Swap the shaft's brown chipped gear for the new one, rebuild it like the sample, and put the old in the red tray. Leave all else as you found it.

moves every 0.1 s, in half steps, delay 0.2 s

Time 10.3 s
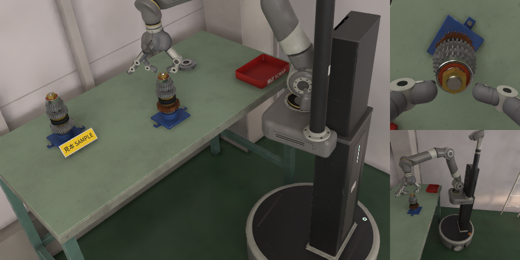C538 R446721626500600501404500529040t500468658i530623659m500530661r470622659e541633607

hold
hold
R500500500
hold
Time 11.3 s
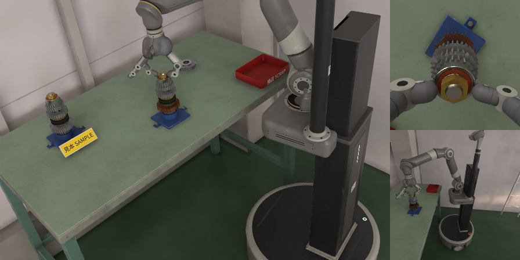C538 R446724625500600501404500529027t500473659i530622660m500524661r470622660e541633608

Rt500513492i500497502m500478486r500497502
Rt500519489i500494505m500471481r500494504
R500498500500488502500i500494504m500473483r500495504
R500496500500468502500t500520490i500496503m500470483r500497502
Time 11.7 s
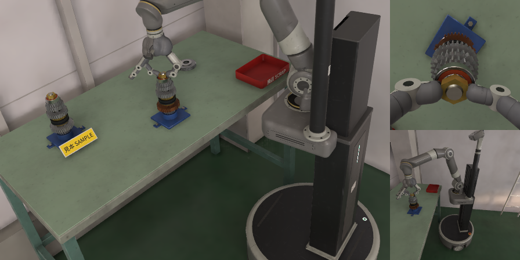C538 R446724625500600501404500529024t500475657i530616664m500522658r470616665e541633608

R500496500500444500500i500496503r500498501
R500498500500422498500i500494504m500470482
R500498500500408498500t500520489i500497502r500501499
R500498500498404500500
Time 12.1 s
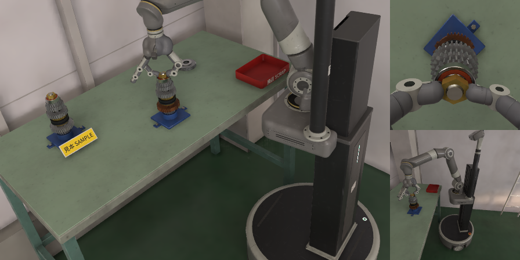C538 R446724625500600501401500489023t500475657i530609669m500522659r470605672e541633609

R500498500498402500500i500498501r500504497
R500498500500404500500
R500498502502416500500
R500498502502434498500i500497502r500505497
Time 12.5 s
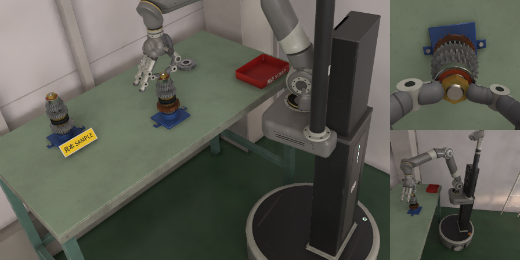C538 R446724625499600500427499431023t500476657i530606671m500522659r470603673e542633611

R500498502500458498500
hold
Ri500500499
hold
